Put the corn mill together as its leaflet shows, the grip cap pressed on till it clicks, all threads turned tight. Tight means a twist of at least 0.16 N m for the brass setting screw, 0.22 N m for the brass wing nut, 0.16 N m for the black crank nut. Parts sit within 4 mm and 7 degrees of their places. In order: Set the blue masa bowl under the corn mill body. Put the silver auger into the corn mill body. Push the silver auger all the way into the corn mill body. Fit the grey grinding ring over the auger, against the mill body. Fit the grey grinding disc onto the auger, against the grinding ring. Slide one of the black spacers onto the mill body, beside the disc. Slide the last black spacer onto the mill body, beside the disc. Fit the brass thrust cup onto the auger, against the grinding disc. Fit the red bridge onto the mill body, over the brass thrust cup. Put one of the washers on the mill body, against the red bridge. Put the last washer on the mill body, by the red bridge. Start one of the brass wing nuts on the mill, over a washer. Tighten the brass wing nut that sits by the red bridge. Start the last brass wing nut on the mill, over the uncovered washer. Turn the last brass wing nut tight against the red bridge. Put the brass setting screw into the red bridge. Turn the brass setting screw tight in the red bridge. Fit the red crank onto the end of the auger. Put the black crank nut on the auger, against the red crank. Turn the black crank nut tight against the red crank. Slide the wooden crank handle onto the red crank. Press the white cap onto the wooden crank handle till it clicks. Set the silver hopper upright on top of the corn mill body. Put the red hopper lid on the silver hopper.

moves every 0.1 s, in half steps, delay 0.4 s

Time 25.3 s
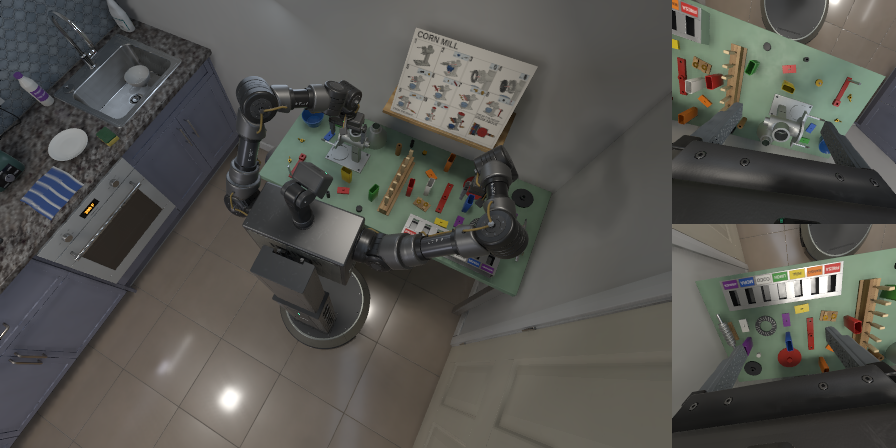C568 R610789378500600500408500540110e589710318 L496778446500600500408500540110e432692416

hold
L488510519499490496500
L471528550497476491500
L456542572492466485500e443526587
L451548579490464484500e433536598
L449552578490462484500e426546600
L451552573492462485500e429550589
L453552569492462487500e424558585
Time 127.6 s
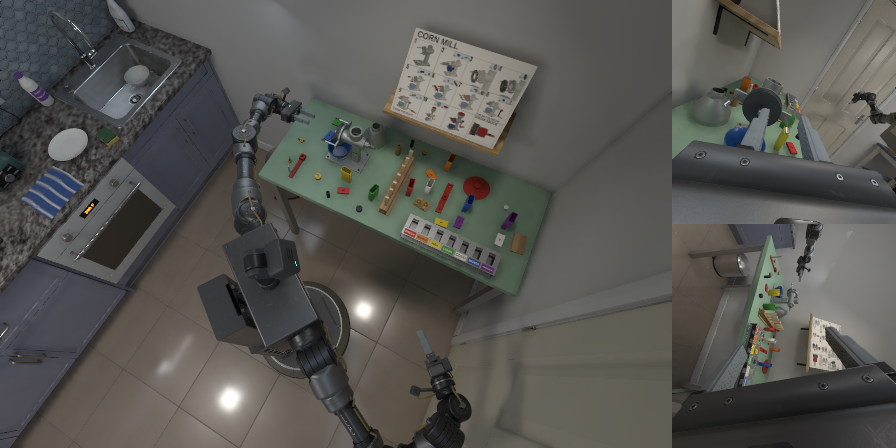C568 R550795266472524593475405517110e516808173 L456818501588498452453474415041e390795458

hold
hold
Le510496503
R500492500e500494500 L500492500e508490502
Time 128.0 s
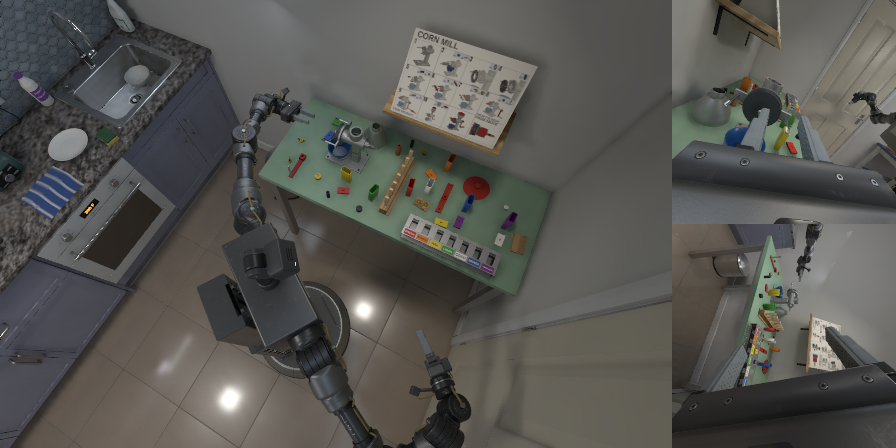C568 R549795266472524593475405517110e516808173 L456818501588498452454474415041e390795458

R500478500e500480500 L500478500e502478501
R500462500e500464500 L498464499e496466499
R498450499e502454501 L498450499e496454499
R498448499e502452501 L498446499e496450501
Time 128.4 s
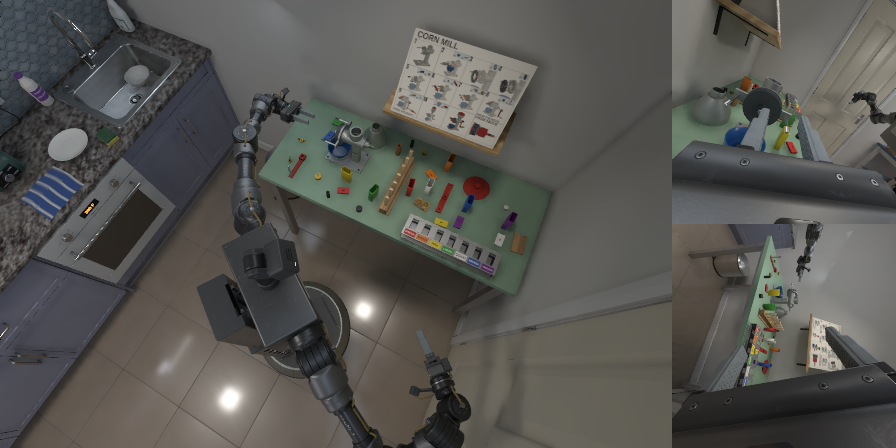C568 R549795266472524593475405517110e516808173 L455818501588498452454474415041e391795458

R501452498e500454500 L500450500e498454499
R501458498e500458500 L500458500e498458499
R500456500e500456500 L502456501e500456500
R500456500e500454500 L500456500e502456501
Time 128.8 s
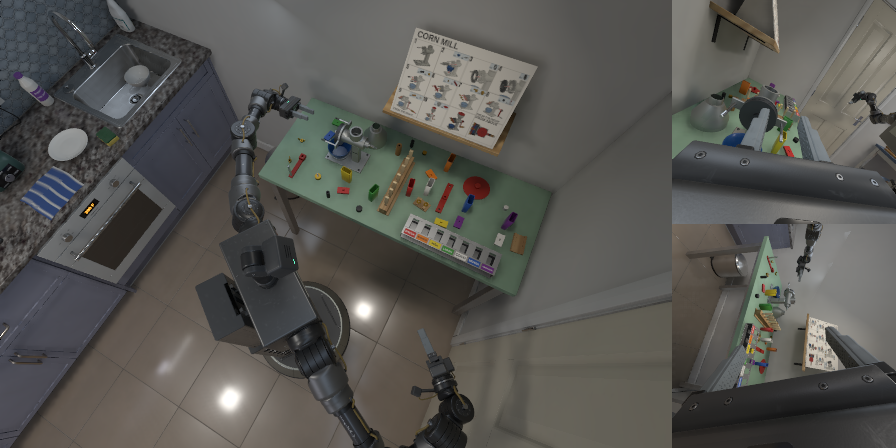C568 R549787266472524593475405517110e517802173 L455810501588498452453474415041e391788458

R500454500e500454500 L500456500e502456501
R500458500e500458500 L500458500e500458500
R500458500e500458500 L501458498e500458500
R500462500e500460500 L501460498e500460500
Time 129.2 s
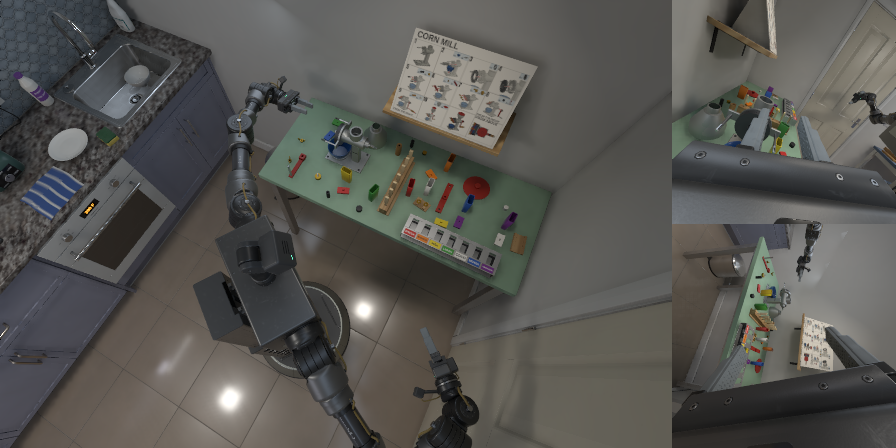C568 R549778266472524593475405517110e517793173 L455801501588498452454474415041e391779458

R500466500e498464499 L500466500e504464501
R500478500e497472501 L500478500e508472501
L500492500
hold
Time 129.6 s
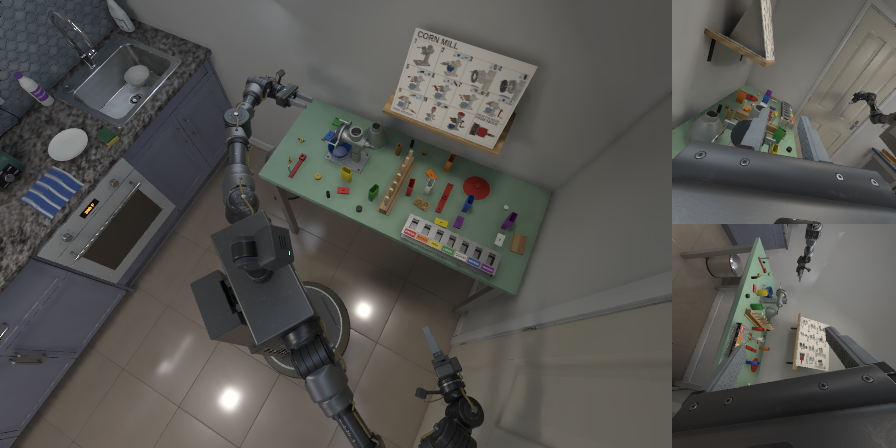C568 R549770266472524593475405517110e517783173 L455793501588498452454474415041e391770458

hold
hold
hold
B500500501
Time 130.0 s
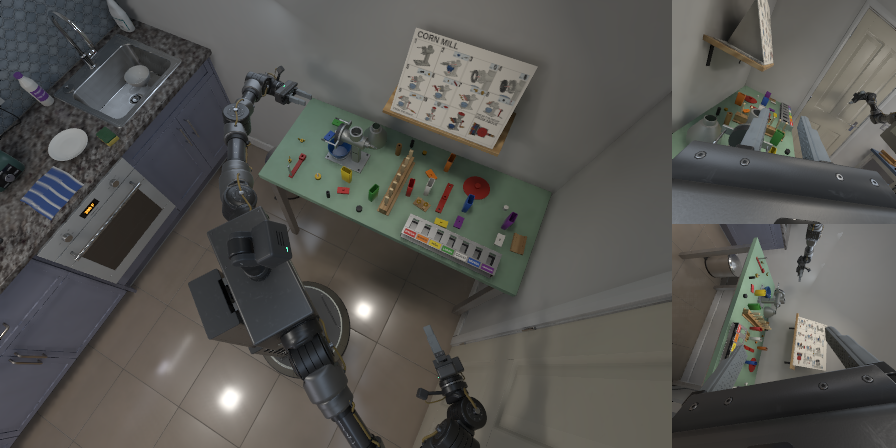C568 R549765266472524593475405517110e516778173 L455788501588498452454474415041e392764458

B495500510
B486500526
L494498500 B478499541
B476499543
R490494499 L485498500 B482499532
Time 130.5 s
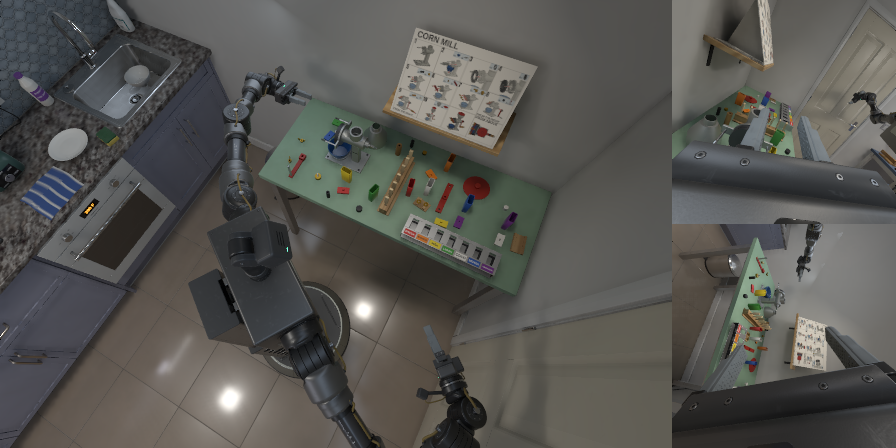C568 R549765266472524593475405517110e517778173 L455788501588498452454474415041e392765458

L501500498 B492500514
R513506500 L517502499 B500500505
B503500508
B504500516
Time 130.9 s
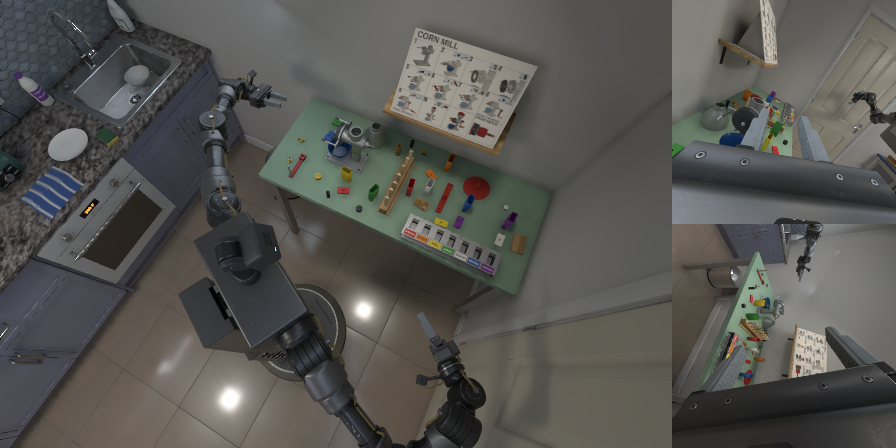C568 R546765275463524590474405514110e522778179 L429788500592498461462474411041e370764451

B505500524
R487492502 L485498501 B506500530
L491500503 B507500537
B509500542
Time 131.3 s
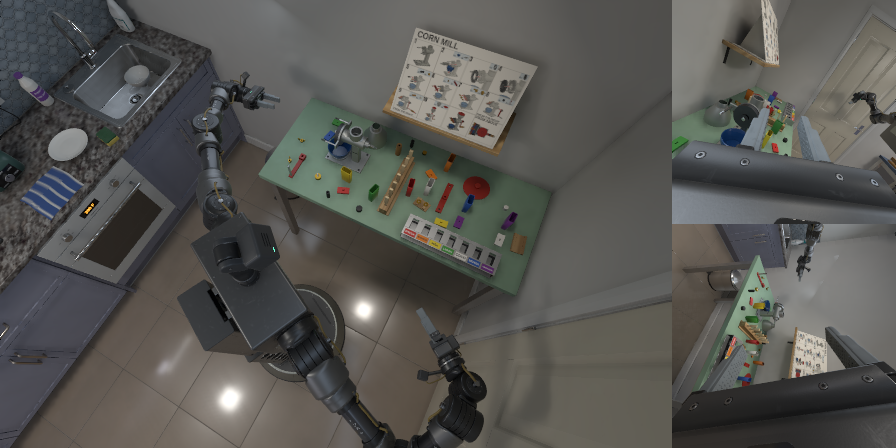C568 R546766278461524589473405513110e524778181 L422789499593498464465474410041e364765448

B511500547
L503500499 B512501552
R497498501 B513501559
B513501564
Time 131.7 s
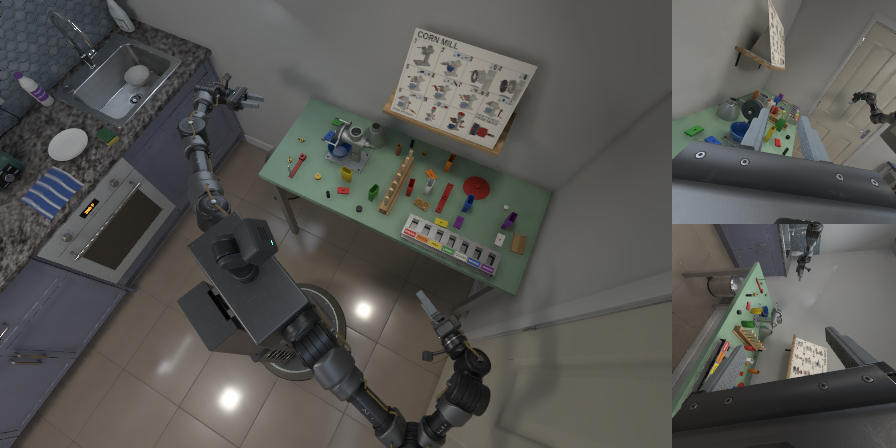C568 R547765292452524585472405511110e535778192 L403788501596498473474474407041e354765445

B514501567
L499500502 B515501571
R502502501 B517501574
B517501579
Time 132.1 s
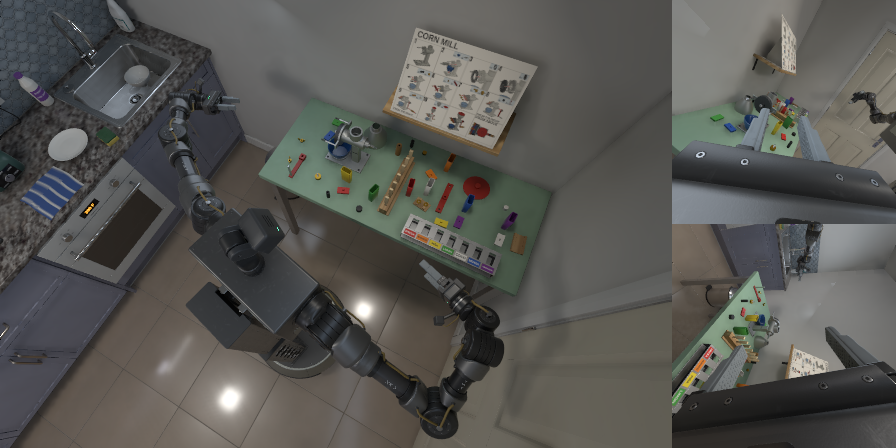C568 R551765316440524576471405506110e552778214 L376788500599498488488474404041e336765438

L498500499 B518501582
B518502586
B519502588
L498502499500498500500 B519502588
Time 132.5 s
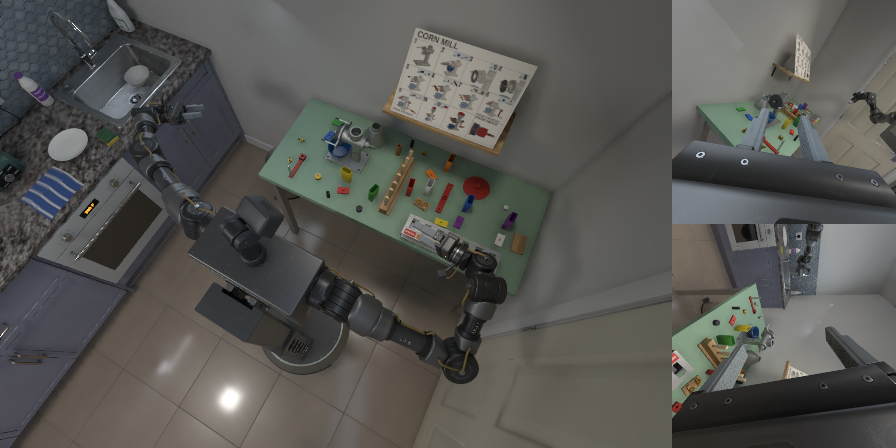C568 R548765348425524562470405500110e570778247 L340788492600498509508474404041e313765423

R500498500 B520502589
B520502591
B519502589
B519502590
